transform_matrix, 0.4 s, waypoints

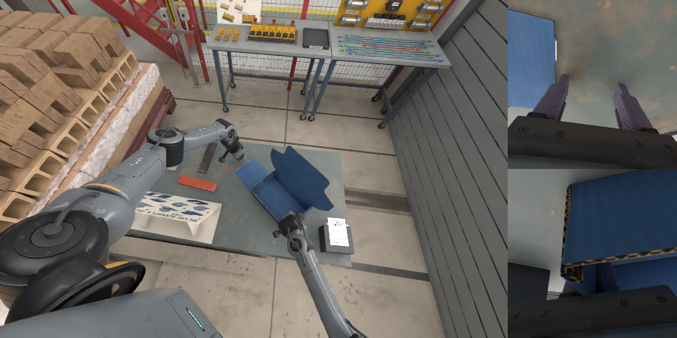R 490 7 26, 47 -8 -88, 15 99 -1, 13. L 555 463 21, 17 -1 -98, 15 99 2, 63. Base. Head 41 62. Camera 209 42 893, 35 31 -88, 66 -75 0
right matrix: -0.867 0.155 0.474 0.490 0.131 0.988 -0.083 0.007 -0.481 -0.010 -0.877 0.026; gripper: 0.013
left matrix: -0.973 0.153 0.173 0.555 0.154 0.988 -0.006 0.463 -0.172 0.021 -0.985 0.021; gripper: 0.063
base: 0.000 0.000 0.000
head: 0.720 1.081

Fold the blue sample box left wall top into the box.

right matrix: -0.867 0.152 0.475 0.488 0.121 0.988 -0.096 0.006 -0.484 -0.026 -0.875 0.020; gripper: 0.007
left matrix: -0.972 0.153 0.178 0.551 0.155 0.988 -0.001 0.447 -0.176 0.027 -0.984 0.014
